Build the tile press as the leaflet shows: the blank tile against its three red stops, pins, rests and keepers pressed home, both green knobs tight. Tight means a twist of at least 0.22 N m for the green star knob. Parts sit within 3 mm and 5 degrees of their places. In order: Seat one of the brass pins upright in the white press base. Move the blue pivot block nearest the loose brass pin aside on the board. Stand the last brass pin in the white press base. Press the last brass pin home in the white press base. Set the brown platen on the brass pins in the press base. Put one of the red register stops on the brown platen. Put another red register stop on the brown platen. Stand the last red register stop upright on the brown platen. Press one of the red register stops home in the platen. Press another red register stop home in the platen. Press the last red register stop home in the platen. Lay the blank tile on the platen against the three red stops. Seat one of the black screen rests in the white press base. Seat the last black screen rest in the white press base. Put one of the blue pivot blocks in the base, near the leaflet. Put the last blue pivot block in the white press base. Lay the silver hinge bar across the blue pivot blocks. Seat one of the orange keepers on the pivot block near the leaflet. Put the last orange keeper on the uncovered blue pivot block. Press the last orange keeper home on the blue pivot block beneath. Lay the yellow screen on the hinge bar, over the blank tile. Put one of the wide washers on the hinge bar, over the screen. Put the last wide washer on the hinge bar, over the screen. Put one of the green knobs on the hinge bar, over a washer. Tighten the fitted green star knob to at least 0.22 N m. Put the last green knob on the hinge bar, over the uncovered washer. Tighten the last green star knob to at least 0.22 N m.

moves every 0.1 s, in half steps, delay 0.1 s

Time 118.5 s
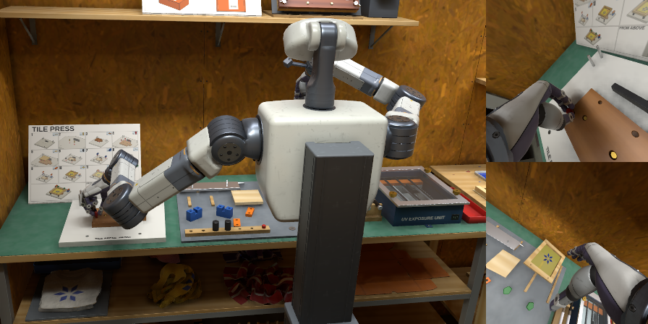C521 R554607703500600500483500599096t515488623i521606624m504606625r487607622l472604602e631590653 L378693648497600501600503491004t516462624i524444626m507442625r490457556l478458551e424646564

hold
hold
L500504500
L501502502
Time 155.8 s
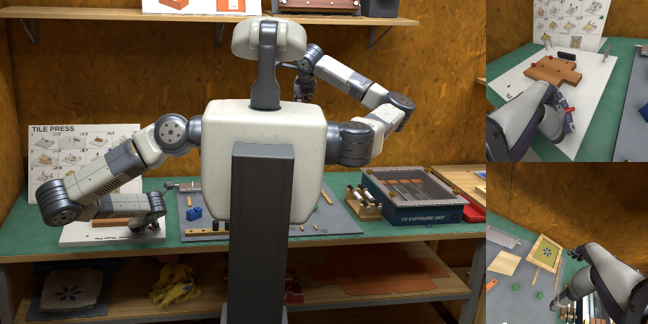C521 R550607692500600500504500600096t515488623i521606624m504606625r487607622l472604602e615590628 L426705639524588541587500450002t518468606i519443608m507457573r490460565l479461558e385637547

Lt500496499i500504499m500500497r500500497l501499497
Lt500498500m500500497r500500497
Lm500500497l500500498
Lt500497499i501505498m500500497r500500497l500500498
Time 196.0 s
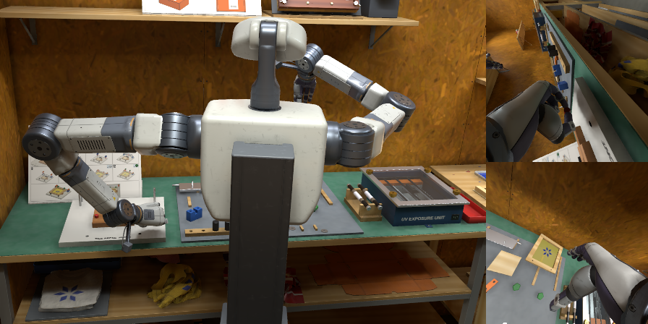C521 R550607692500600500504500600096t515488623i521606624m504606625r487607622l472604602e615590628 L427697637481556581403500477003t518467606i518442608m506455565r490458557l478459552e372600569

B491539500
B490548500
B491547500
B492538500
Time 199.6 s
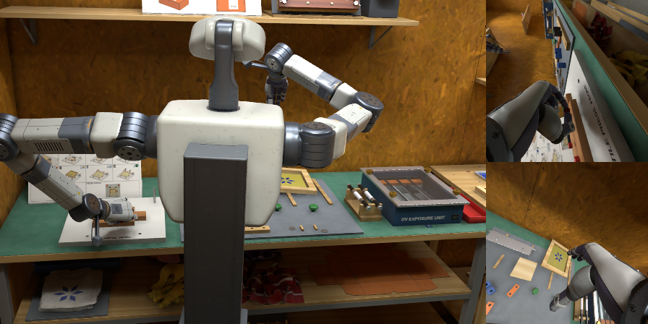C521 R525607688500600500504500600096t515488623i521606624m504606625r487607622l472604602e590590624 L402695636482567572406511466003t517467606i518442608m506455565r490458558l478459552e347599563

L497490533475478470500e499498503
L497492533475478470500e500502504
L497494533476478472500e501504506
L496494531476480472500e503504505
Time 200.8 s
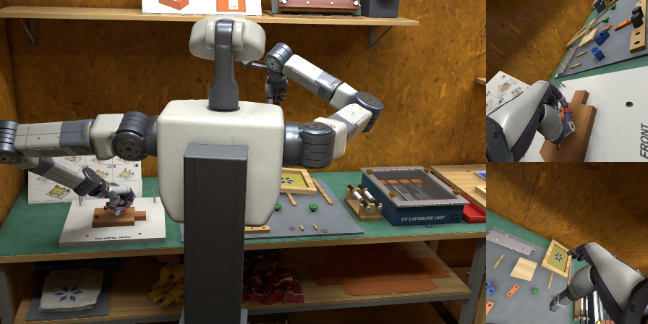C521 R525607688500600500504500600096t515488623i521606624m504606625r487607622l472604602e590590624 L401693652511596526444528422003t517467606i518442608m506455565r490458558l478459552e348604566

L495500534476478472500
L494502532476480472500
L494504531476480472500
L494506528476480472500
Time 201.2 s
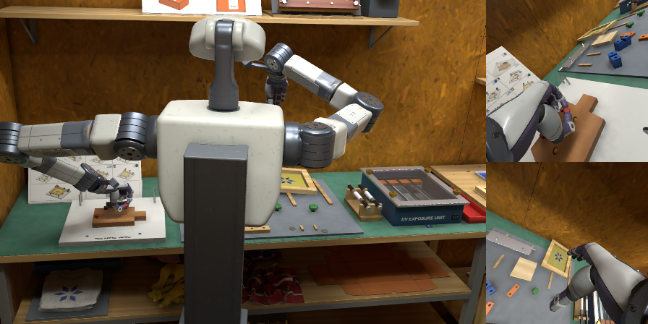C521 R525607688500600500504500600096t515488623i521606624m504606625r487607622l472604602e590591624 L401693659527595514461524411003t517467606i518442608m506455565r490458558l478459552e349606571

L495506530476478472500
L495508530476478472500
L495510530476480472500
L495510525480482475500
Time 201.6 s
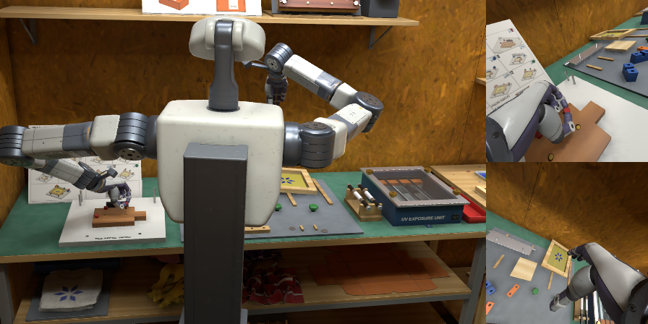C521 R525607688500600500504500600096t515488623i521606624m504606625r487607622l472604602e590590624 L401694664543590504478515404003t517467606i518442608m506455565r490458558l478459552e350610575

L496510518484486479500
L497506511489490488500
L498504505
hold
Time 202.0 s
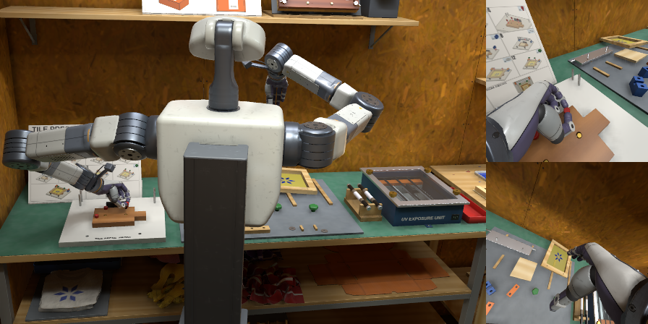C521 R525607688500600500504500600096t515488623i521606624m504606625r487607622l472604602e590591624 L401696668556583499489506401003t517467606i518442608m506455565r490458558l478459552e352614579

L500502500500500500500
L500500500
hold
hold
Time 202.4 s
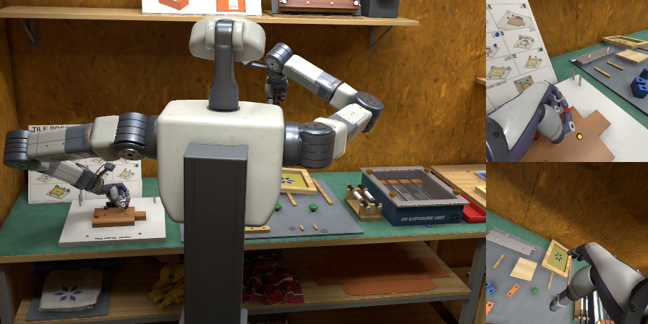C521 R525607688500600500504500600096t515488623i521606624m504606625r487607622l472604602e590591624 L400696668556583498490505401003t517467606i518442608m506455565r490458558l478459552e352614579

L496506497499500498500
L492512497500500496500
L495518498
L498516501499500498500
L500512500t500498498r500500499
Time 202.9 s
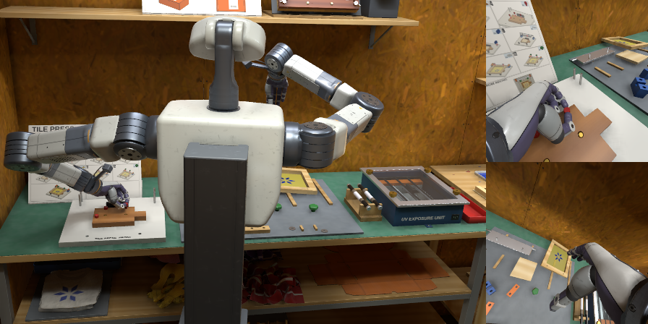C521 R525607688500600500504500600096t515488623i521606624m504606625r487607622l472604602e590591624 L399698668558582498490505401003t517467606i518442608m506455565r490458558l478459552e353615579

Lt500499498i500502499
hold
Lt500499499
hold
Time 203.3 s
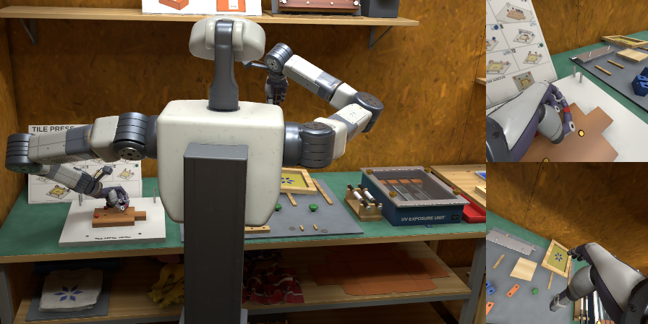C521 R525607688500600500504500600096t515488623i521606624m504606625r487607622l472604602e590591624 L400699668558581498490504401003t517467605i518442608m506455565r490458558l478459552e353616579

L500502500
L500506500
L500508500
L500508500
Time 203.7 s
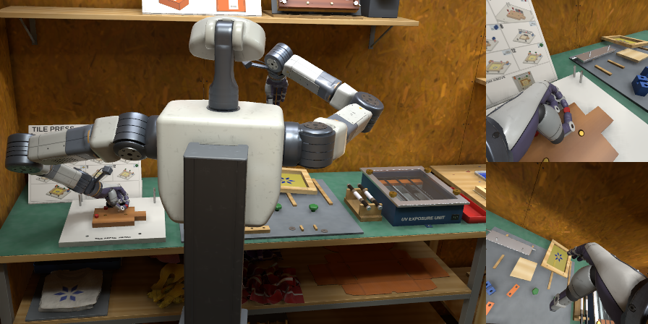C521 R525607688500600500504500600096t515488623i521606624m504606625r487607622l472604602e590591624 L400699668558582498490505401003t517467606i518442608m506455565r490458558l478459552e353616579

Li500501500
Lt499500500i500500501
L500502500t500503500i500498500
Lt499505500i499496500
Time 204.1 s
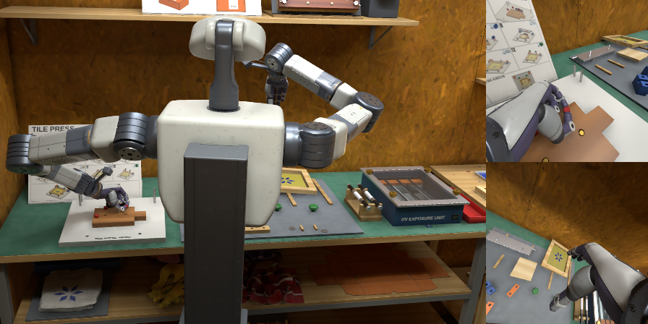C521 R525607688500600500504500600096t515488623i521606624m504606625r487607622l472604602e590591624 L400700668558582498490505401003t518467605i518441608m506455565r490458558l478459552e353617580

L500500500t499506501i499495499
hold
Li500498500
hold
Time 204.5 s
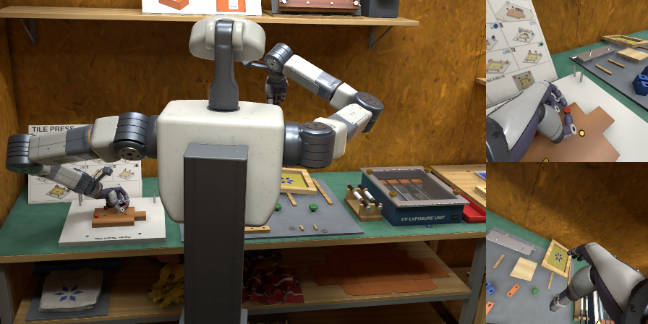C521 R525607688500600500504500600096t515488623i521606624m504606625r487607622l472604602e590591624 L399700668558582498490504401010t517471606i518436607m506455565r490458558l478459552e353617580

L500500500t499502500
hold
hold
L500488500
L500478500500498500500
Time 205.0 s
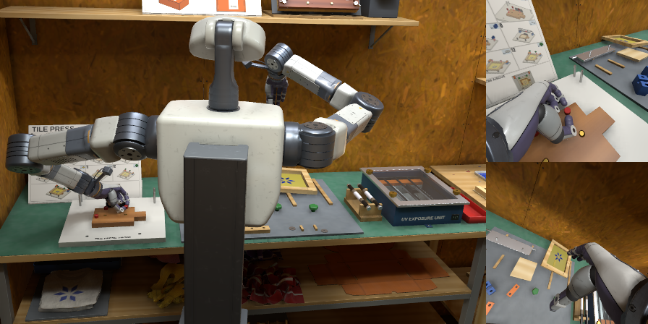C521 R525607688500600500504500600096t515488623i521606624m504606625r487607622l472604602e590591624 L400700668558582498490504401012t517473605i518436608m506455565r490458558l478459552e353617580

L500478500498490505500t500499501i499499500m500501502r500500502l500500502
L502488499494482510500t501496501i500505500m500501510r500502509l500502507
L504496498494482510500m500501509r500502508
L503498501496486509500t501495500
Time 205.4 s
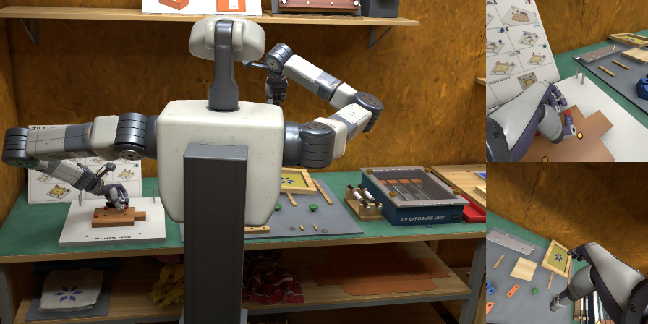C521 R525607688500600500504500600096t515488623i521606624m504606625r487607622l472604602e590591624 L400697668554584500497502400009t517471607i518438608m507457571r490459563l478461556e352612579

L502500499497490506500i500505500
L510500502497492504500t500497500i500505500l501500501
L513500500496492502500t500497500i501505500
L505498502497490504500t500497500i501505500
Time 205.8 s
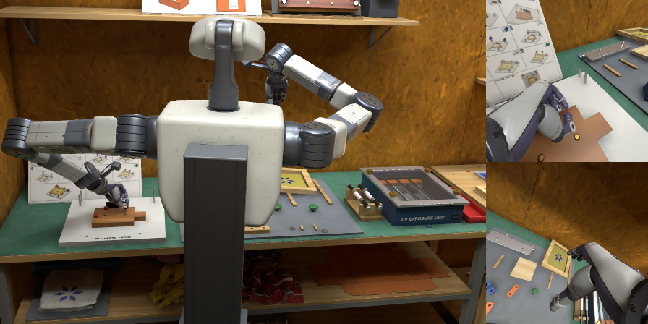C521 R525607688500600500504500600096t515488623i521606624m504606625r487607622l472604602e590591624 L401697668551586502504500400001t517467607i518444608m507457574r490460566l479461559e352606582

L493496499497488508500t500497500i501505500
L493498499497488508500t500497500e511450537
L493498499496488509500t500496500e510460531
L493500499496486509500t500496500e506480515
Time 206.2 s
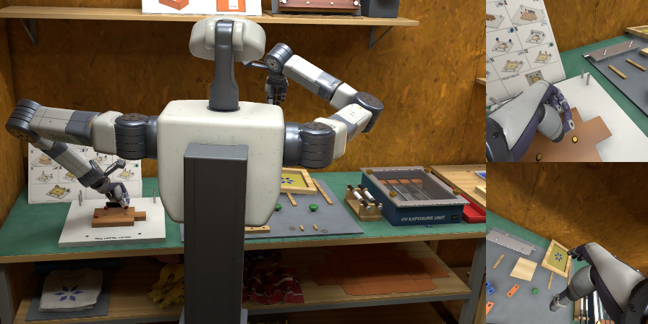C521 R525607688500600500504500600096t515488623i521606624m504606625r487607622l472604602e590591624 L401696668548588505512499401000t518463607i520449608m507457574r490460566l479461560e354596590

L495498498496486509500t500495500e502496499
L500502496492482511500t500495499e498500496
L502500495490476515500t500498498i500503498l500500499
L503500496489470517500t500498498m500500497r500500497l500499498e506494515
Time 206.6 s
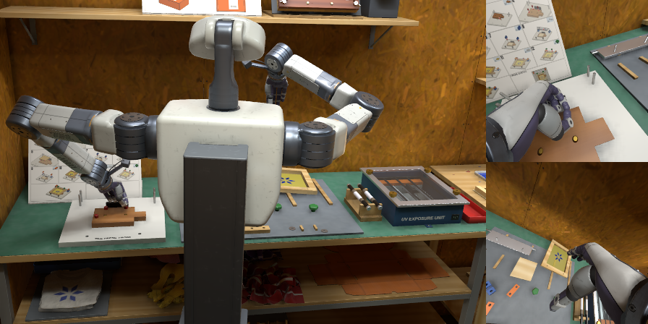C521 R525607688500600500504500600096t515488623i521606624m504606625r487607622l472604602e590590624 L399696668541591506523496403000t517460607i519448609m507457574r490460566l479461560e354594591

L504498498490466519500l500500497
L504498498490466519500m500500497r500500497l501500497e509506520
Re502500499 L502498499490466519500m500500497r500499497l500499498e511508521
L501500497490468519500e512512523
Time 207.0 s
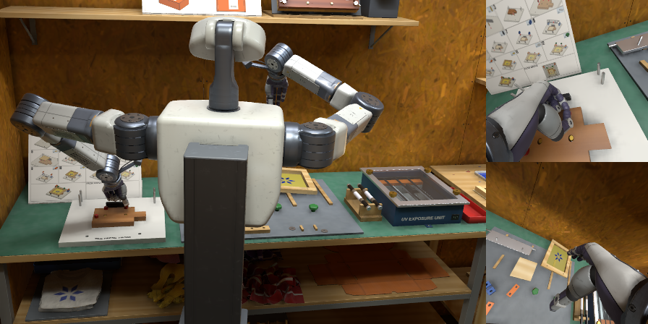C521 R525607688500600500504500600096t515488623i521606624m504606625r487607622l472604602e590591624 L399696667528596507544494411000t517460607i519449608m507457571r490460563l479461556e356593594

L500498500490468519500m500500498l500499499e515512528
L502498499490468519500i501502499e520518533
L503498501490466519500t501498499e520518534
L503498501490468519500e523522535
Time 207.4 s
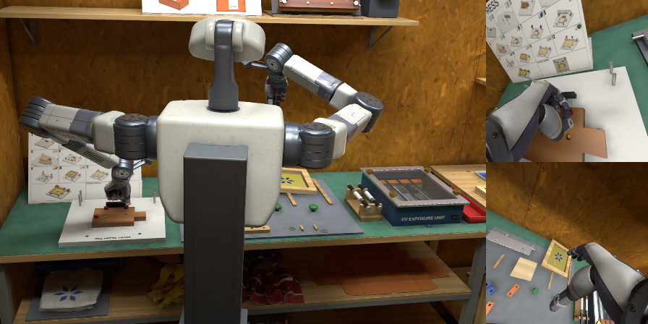C521 R525607688500600500504500600096t515488623i521606624m504606625r487607622l472604602e590591624 L399695667514599505563495423000t517460606i520449608m507457569r490459561l478460555e358596599

L502498499491468518500
L502500499492474515500
L502500499493480513500
L501500502496486509500
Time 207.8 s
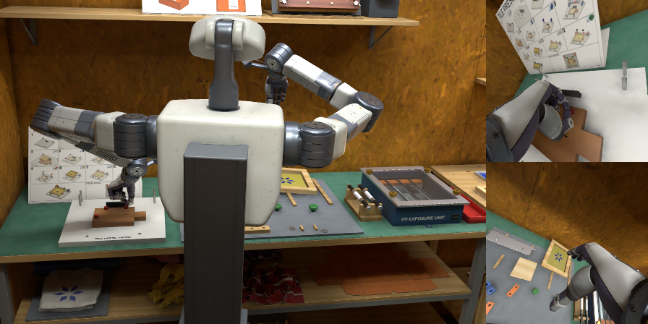C521 R525607688500600500504500600096t515488623i521606624m504606625r487607622l472604602e590590624 L399695667503600501578499437000t518460607i520449608m507457569r490459561l478460555e363600606

Lt500499499i500501499
hold
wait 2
Lt500498499
hold
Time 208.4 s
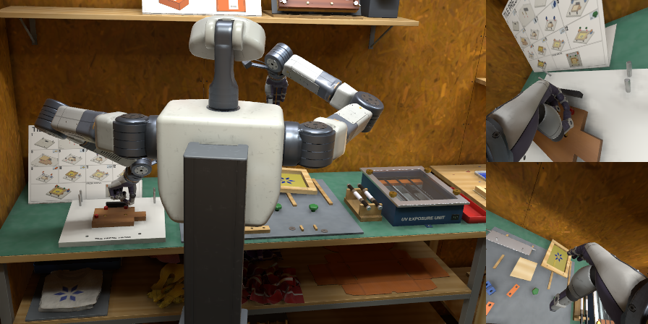C521 R525607688500600500504500600096t515488623i521606624m504606625r487607622l472604602e590590624 L399695667500600500580500441000t517461606i520449608m507457569r490459561l478460555e365600609

Li500502499
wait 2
L496506497
L495512496
L496516497
L499516498
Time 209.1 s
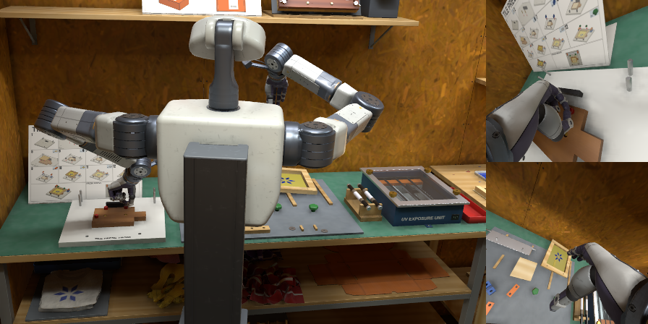C521 R525607688500600500504500600096t515488623i521606624m504606625r487607622l472604602e590590624 L398697666500600500580500441000t517461606i520449608m507457569r490459561l478460555e365601609

L500516500
L500516500
L500520500t501496498i501504498
L500526500t502493497i501506497m500499498r500499498l500500498
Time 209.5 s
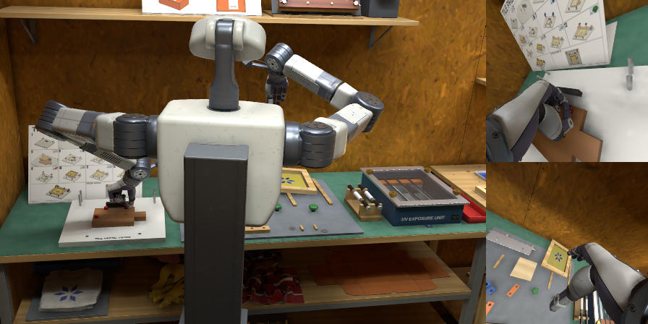C521 R525607688500600500504500600096t515488623i521606624m504606625r487607622l472604602e590590624 L398698666500600501581501441000t517460605i520450606m507457568r490459561l478460555e366602609

L499530498t502492497i501507497m500500497r500499497
L499534498m500500497l500499498
Lm500500497r500499497l501499498
Lt502492498
